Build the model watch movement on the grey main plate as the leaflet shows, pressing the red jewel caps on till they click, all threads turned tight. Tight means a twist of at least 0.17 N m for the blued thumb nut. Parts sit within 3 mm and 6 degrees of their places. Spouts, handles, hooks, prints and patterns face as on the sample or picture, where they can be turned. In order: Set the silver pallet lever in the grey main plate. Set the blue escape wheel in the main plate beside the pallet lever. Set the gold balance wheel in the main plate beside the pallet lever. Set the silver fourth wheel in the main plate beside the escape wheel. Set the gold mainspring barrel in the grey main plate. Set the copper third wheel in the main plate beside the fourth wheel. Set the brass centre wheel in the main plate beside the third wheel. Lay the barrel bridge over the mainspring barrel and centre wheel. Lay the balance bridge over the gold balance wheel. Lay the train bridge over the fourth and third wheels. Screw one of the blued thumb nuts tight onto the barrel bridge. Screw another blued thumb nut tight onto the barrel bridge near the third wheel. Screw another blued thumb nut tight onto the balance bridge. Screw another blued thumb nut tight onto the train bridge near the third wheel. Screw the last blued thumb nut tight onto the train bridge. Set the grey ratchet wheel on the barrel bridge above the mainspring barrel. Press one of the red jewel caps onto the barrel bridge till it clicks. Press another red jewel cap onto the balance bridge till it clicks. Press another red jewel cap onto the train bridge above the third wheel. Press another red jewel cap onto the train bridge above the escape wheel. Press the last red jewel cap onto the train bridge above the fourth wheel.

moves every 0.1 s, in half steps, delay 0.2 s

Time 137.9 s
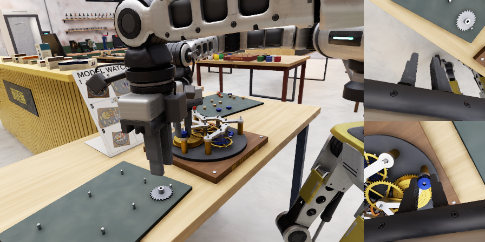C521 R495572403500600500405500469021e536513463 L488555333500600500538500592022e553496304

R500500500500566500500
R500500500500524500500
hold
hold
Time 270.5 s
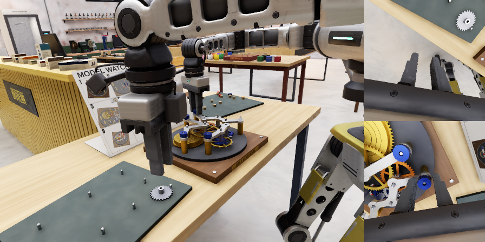C521 R507572451500600500439500579030e554515506 L488555333500600500538500592022e553495304

R500500500500500500470
hold
hold
hold
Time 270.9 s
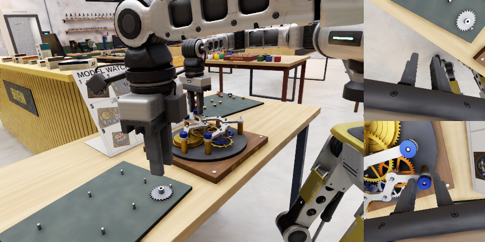C521 R507572451500600500435500576021e554516506 L488555333500600500538500592022e553495304

R500500500500508500500
R500500500500546500500
R500500500500588500500
R500500500500608500500
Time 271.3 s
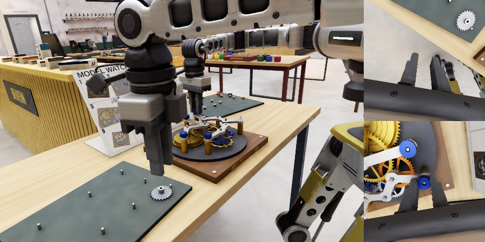C521 R507572451500600500440500580021e554516506 L488555333500600500538500592022e553495304

R500500500500612500500
R500500500500612500500e499498499
R500500500500610500500
R500500500500610500500
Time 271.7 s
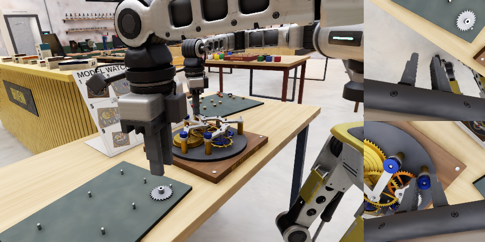C521 R507572451500600500515500599021e554516506 L488555333500600500538500592022e553495304

R500500500500612500500
R500500500500612500500e499496499
R500500500500612500500
R500500500500612500500
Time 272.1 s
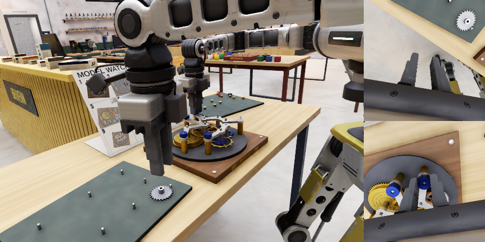C521 R507572451500600500583500556021e554516506 L488555333500600500538500592022e553495304

R500500500500612500500
R500500500500612500500
R500500500500610500500
R500500500500610500500e500498500
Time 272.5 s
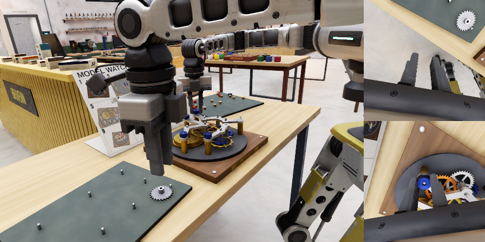C521 R507572451500600500597500476021e554516506 L488555333500600500538500592022e553495304

R500500500500612500500
R500500500500612500500
R500500500500612500500
R500500500500612500500
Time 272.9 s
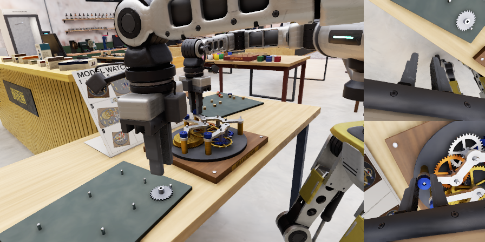C521 R507572451500600500539500408021e554517506 L488555333500600500538500592022e553495304

R500500500500612500500e499498499
R500500500500610500500
R500500500500610500500
R500500500500612500500
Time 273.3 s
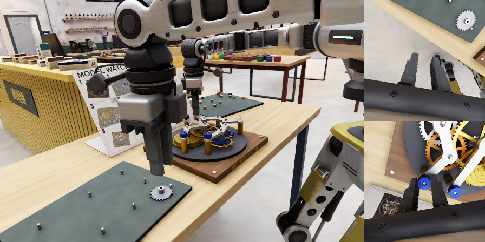C521 R507572451500600500458500409021e554517506 L488555333500600500538500592022e553495304

R500500500500612500500e499498499
R500500500500612500500
R500500500500612500500
R500500500500612500500
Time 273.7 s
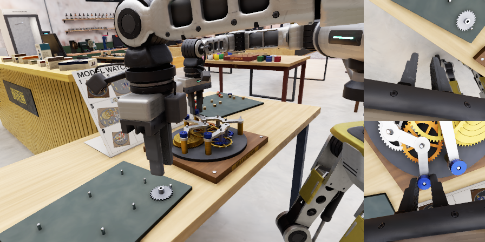C521 R507572451500600500408500460021e554517506 L488555333500600500538500592022e553495304

R500500500500604500500
R500500500500564500500
R500500500500524500500
hold
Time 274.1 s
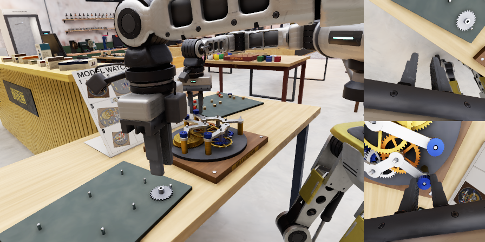C521 R507572451500600500406500535021e554518506 L488555333500600500538500592022e553495304

hold
R500500500500500500510
R500500500500500500509
hold
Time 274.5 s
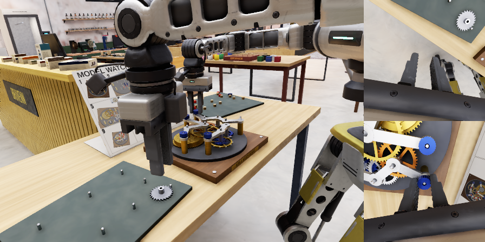C521 R507572451500600500408500540021e554518506 L488555333500600500538500592022e553495304

hold
R500500500500492500500
R500500500500454500500
R500500500500412500500e499494499
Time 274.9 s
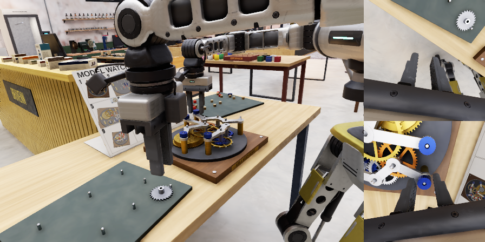C521 R507572451500600500408500539030e554518506 L488555333500600500538500592022e553495304

R500500500500392500500
R500500500500388500500
R500500500500388500500
R500500500500388500500
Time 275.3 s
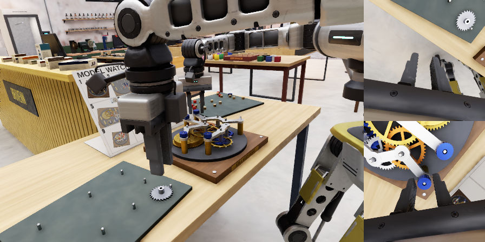C521 R507572451500600500403500476030e554517506 L488555333500600500538500592022e553495304

R500500500500390500500
R500500500500390500500e499494499
R500500500500388500500
R500500500500388500500
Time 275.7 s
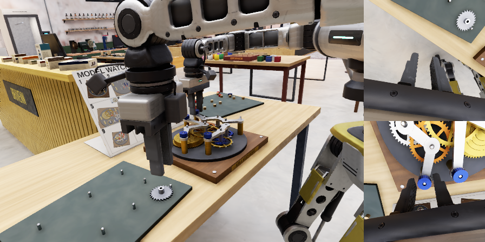C521 R507572451500600500461500408030e554517506 L488555333500600500538500592022e553495304

R500500500500388500500
R500500500500388500500
R500500500500388500500
R500500500500388500500
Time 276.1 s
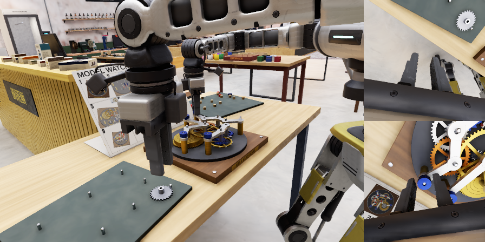C521 R507572451500600500533500406030e554517506 L488555333500600500538500592022e553495304

R500500500500390500500
R500500500500390500500e501492501 Le501500501
R500500500500388500500 Le501508499
R500500500500388500500
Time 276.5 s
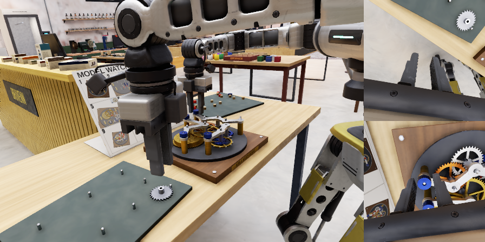C521 R507572451500600500592500460030e553516506 L488555333500600500538500592022e553495304

R500500500499388499500
R500500500499390499500
R500500500500390500500
R500500500500388500500
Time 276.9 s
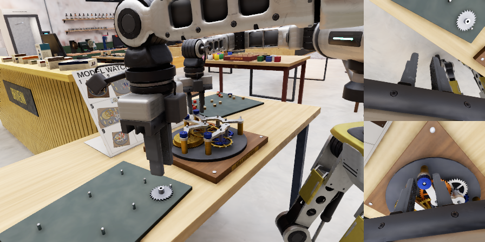C521 R507572451500600500586500550030e554516506 L488555333500600500538500592022e553496304

R500500500500388500500
R500500500500388500500e499494499
R500500500500388500500
R500498500500390500500
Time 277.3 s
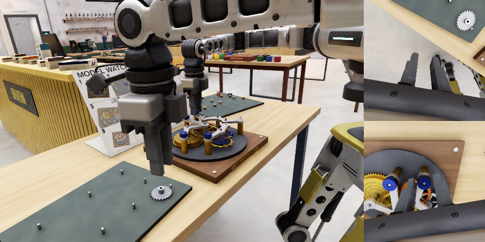C521 R507572451500600500531500595030e554516506 L488555333500600500538500592022e553495304

R500500500500390500500
R500500500500396500500
R500500500500434500500
R500500500500476500500
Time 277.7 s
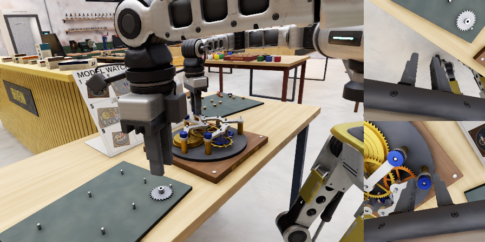C521 R507572451500600500451500587030e554516506 L488555333500600500538500592022e553495304

hold
R500500500500500500470
hold
hold
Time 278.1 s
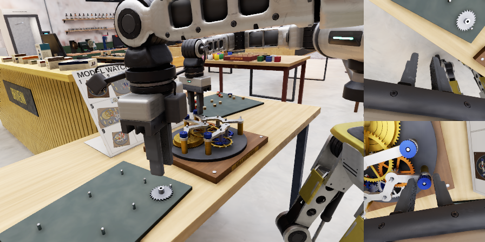C521 R507572451500600500435500576028e554516506 L488555333500600500538500592022e553495304

hold
R500500500500508500500
R500500500500544500500
R500500500500580500500
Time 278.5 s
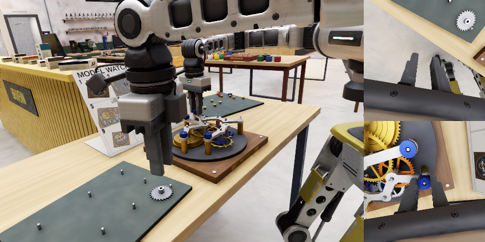C521 R507572451500600500437500577022e554516506 L488555333500600500538500592022e553495304

R500500500500598500500e500494500 Le499500501
R500500500500602500500
R500500500500602500500
R500500500500602500500
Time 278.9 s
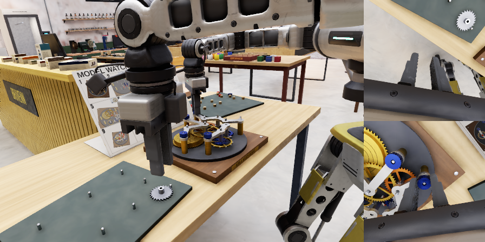C521 R507572451500600500508500600022e554515506 L488555333500600500538500592022e553495304

R500500500500604500500
R500500500500604500500
R500500500500602500500
R500500500500602500500
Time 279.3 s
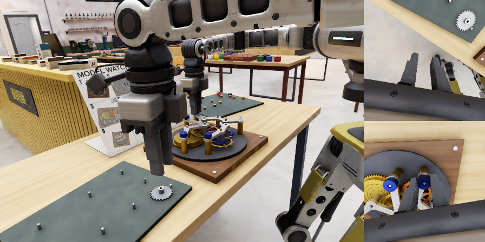C521 R507572451500600500575500566022e554516506 L488555333500600500538500592022e553495304

R500500500500602500500e499496499
R500500500500602500500
R500500500500602500500
R500500500500602500500
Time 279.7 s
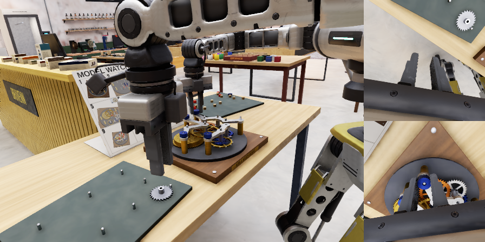C521 R507572451500600500600500496022e554516506 L488555333500600500538500592022e553495304

R500500500500602500500
R500500500500604500500
R500500500500604500500e499496499
R500500500500602500500
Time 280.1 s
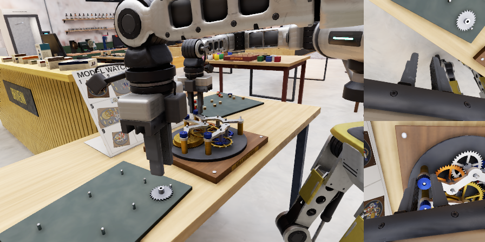C521 R507572451500600500576500435022e554517506 L488555333500600500538500592022e553495304

R500500500500602500500
R500500500500602500500
R500500500500604500500
R500500500500604500500
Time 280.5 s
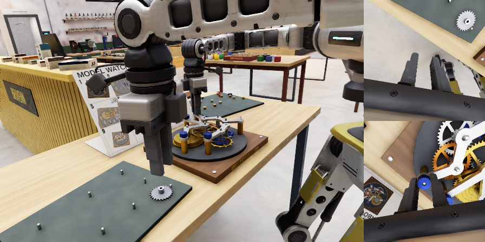C521 R507572451500600500511500401022e554517506 L488555333500600500538500592022e553495304

R500500500500604500500e499496499
R500500500500596500500
R500500500500562500500
hold
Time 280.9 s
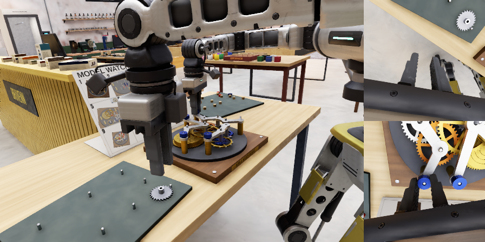C521 R507572451500600500437500423021e554517506 L488555333500600500538500592022e553495304

hold
R500500500500504500500
hold
hold
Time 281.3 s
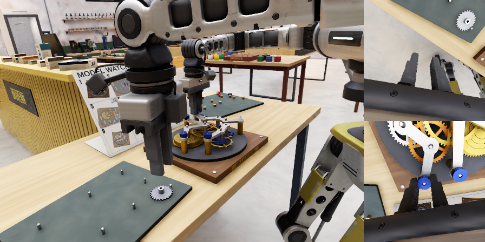C521 R507572451500600500433500426021e554517506 L488555333500600500538500592022e553495304

R500500500500538500500
R500500500500574500500
R500500500500588500500
R500500500500584500500
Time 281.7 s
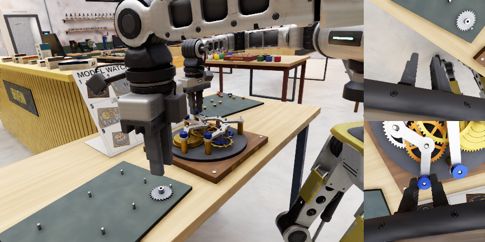C521 R507572451500600500412500453022e554517506 L488555333500600500538500592022e553495304

R500500500500552500500
R500500500500518500500
hold
R500500500500502500500
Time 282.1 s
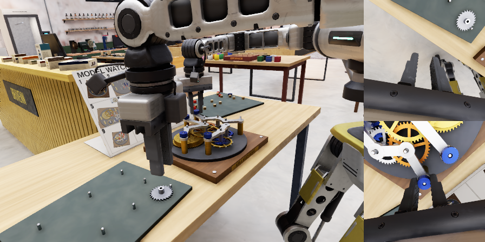C521 R507572451500600500402500482021e554517506 L488555333500600500538500592022e553495304

hold
R500500500500502500510
hold
hold
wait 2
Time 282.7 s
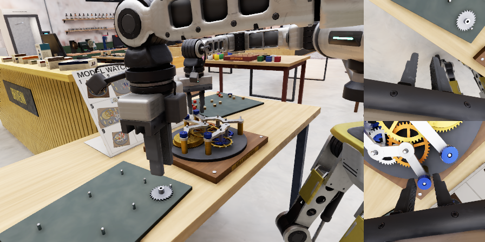C521 R507572451500600500401500483031e554517506 L488555333500600500538500592022e553495304

hold
R501476501
R503454506500498500503
R507454518500492500500
R513468532500486500500
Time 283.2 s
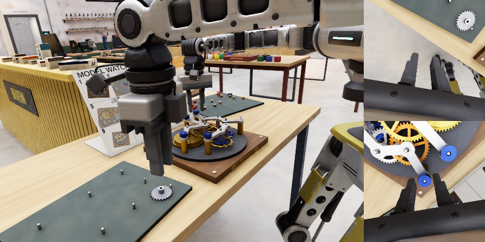C521 R507568451500600500402500482031e554516506 L488555333500600500538500592022e553495304

R522484552500478500500
R528494566500470500500
R534500574500464500500
R537502580500462500500
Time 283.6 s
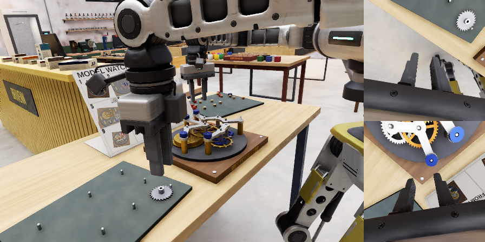C521 R512563464499600500407499464034e561514514 L488555333500600500538500592022e553495304

R537500583501462499500
R536500581501462499500
R536500581500462500500
R536502581500462500500
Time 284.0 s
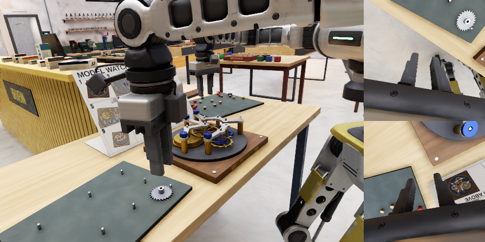C521 R519563479500600500419500442034e576514524 L488555333500600500538500592022e553495304

R536500581501462499500
R536500581501462499500
R534500583500464500500
R534500583500464500500
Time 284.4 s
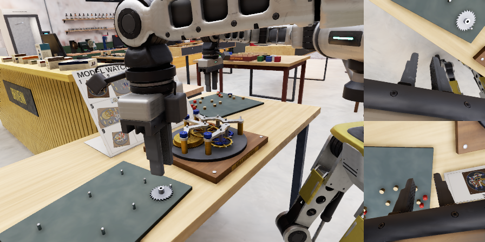C521 R527563497500600500438500421034e592514530 L488555333500600500538500592022e553495304

R536500581500462500500
R536500581500462500500
R536500581500462500500
R537500583501462499500
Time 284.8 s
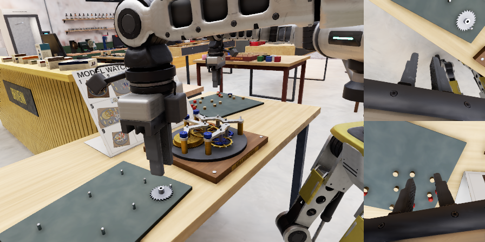C521 R536563517500600500465499406034e606513532 L488555333500600500538500592022e553495304

R537500583501462499500e545502502
R536500581500462500500e541504500
R536500581500462500500e537502499
R534500583501462501500e530500498
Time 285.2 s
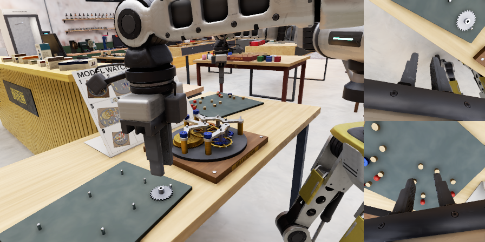C521 R544563535500600499493499400034e615513532 L488555333500600500538500592022e553496304

R536500581501462501500e524500498
R534500577501462499500e517502500
R528502566501462499500
R522506552500462500500
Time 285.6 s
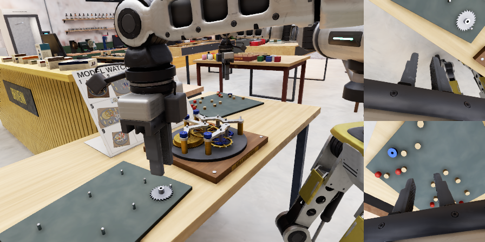C521 R552563552500600500521500402034e621514531 L488555333500600500538500592022e553495304

R519516546500466500500
R518528545500468500500
R517556541501468501500
R515578534503468500500
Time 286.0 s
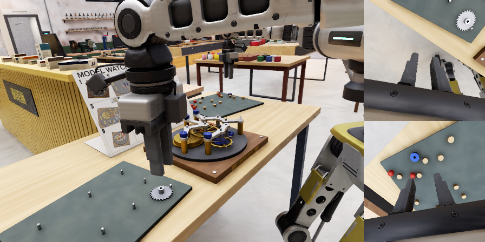C521 R556568562500600499545499411034e621513531 L488555333500600500538500592022e553495304

R510574518501474499500
R503556506500480500500
R500530500
hold
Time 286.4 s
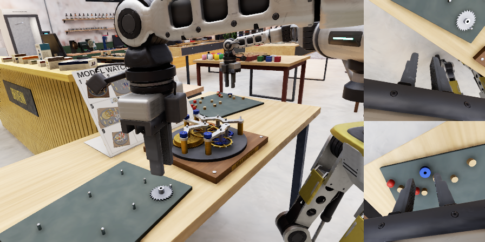C521 R558582566500600500560500420034e620513531 L488555333500600500538500592022e553495304

hold
R500500500500500500500
hold
R500502500
R499518499
R500534497
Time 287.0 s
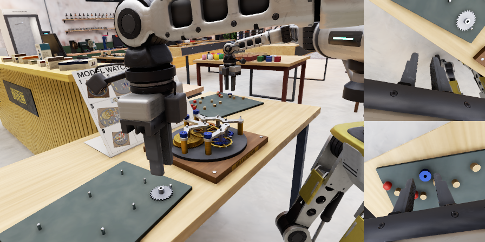C521 R558583565500600500560500420034e620513531 L488555333500600500538500592022e553495304

R501534499
R501526499
R500514500
hold
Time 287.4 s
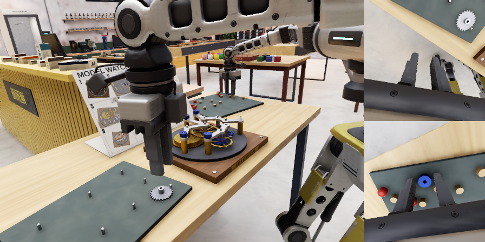C521 R558589565500600500560500420034e618513531 L488555333500600500538500592022e553495304

hold
R500500500500500500467
hold
hold
hold
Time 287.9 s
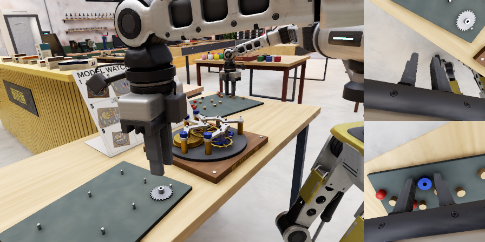C521 R558590565500600500560500420022e618513532 L488555333500600500538500592022e553495304

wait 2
R499476499
R500446497e520502500
R500420492e523504497
R500406483e520502497
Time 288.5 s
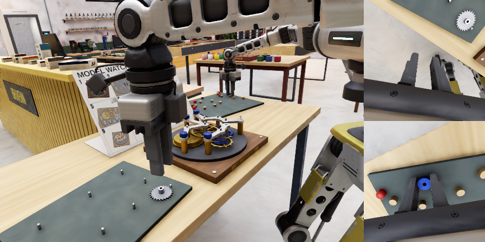C521 R558587565500600500560500420022e620514531 L488555333500600500538500592022e553496304

R496414466
R495436453500498500500
R495462456500488500500
R496480463499478499500
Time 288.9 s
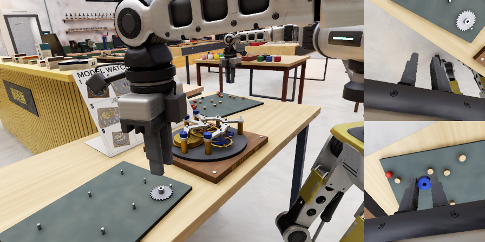C521 R557568560500600500560500420022e624513531 L488555333500600500538500592022e553495304

R495490462499468499500
R492494454500464500500
R493496438500462500500
R491498425500462500500
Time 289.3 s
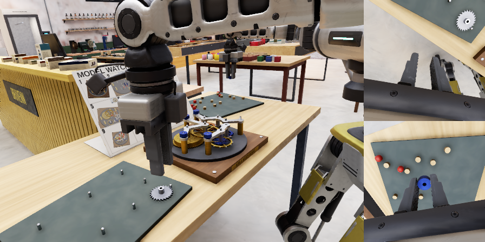C521 R556564549500600500576500435022e626513530 L488555333500600500538500592022e553495304

R490500418499464499500e500506503
R490500415497464500500
R489500413499462501500
R489500413500462500500
